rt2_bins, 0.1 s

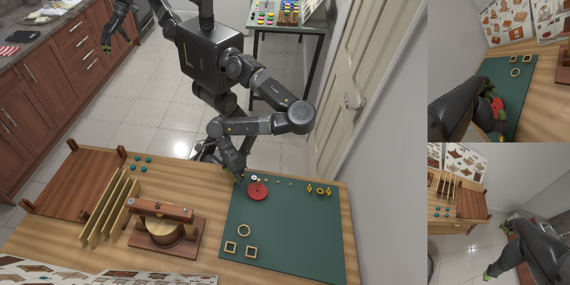R 271 -317 437, 0 0 -100, 100 0 0, 96, tips 15 -12 123, 21 106 124, 4 106 125, -13 107 122, -28 104 102. L 260 432 149, -1 2 -100, -9 -100 -2, 23, tips 17 -20 107, 16 -73 108, 6 -44 74, -10 -40 66, -21 -39 59. Base. Camera 696 861 1042, -42 -52 -74, -74 67 -4

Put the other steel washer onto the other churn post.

0 128 128 128 128 128 128 0 128 128 128 128 128 128 128 128 128 128 128 128 128 128 128 111 130 121 127 127 138 194 128 128 128 128 128 128 128 128 128 128 128 128 128 128 128 128 128 128
